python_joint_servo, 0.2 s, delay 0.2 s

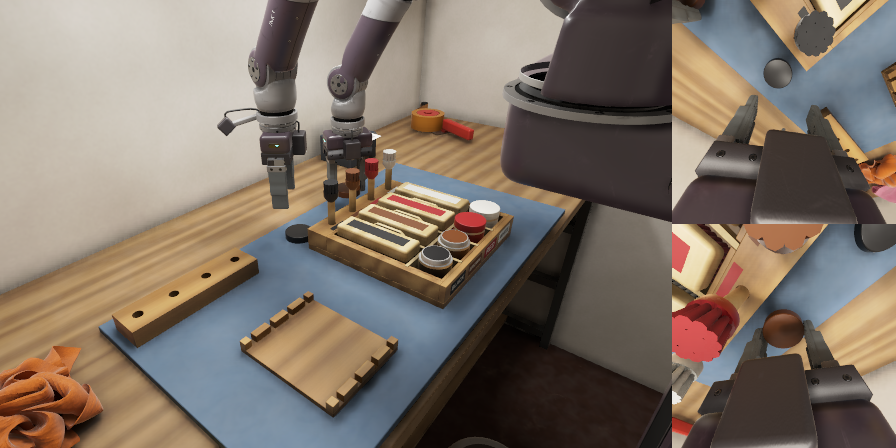R joints -10 79 7 64 0 30 -134, 543 -107 864, 1 0 -100, 59 81 1, 54. L joints -13 66 18 59 0 37 -130, 546 77 918, -1 0 -100, -60 80 0, 71. Torso joints 871. Base. Camera -7 579 1276, 56 -66 -50, -77 -64 -2
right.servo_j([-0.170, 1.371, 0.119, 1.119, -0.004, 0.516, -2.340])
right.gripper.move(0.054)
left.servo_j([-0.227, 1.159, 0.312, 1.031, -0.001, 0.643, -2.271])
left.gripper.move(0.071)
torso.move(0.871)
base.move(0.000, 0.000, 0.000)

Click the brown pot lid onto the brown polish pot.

right.servo_j([-0.168, 1.186, 0.133, 1.256, 0.004, 0.553, -2.215])
right.gripper.move(0.044)
left.servo_j([-0.227, 1.158, 0.312, 1.031, -0.001, 0.642, -2.271])
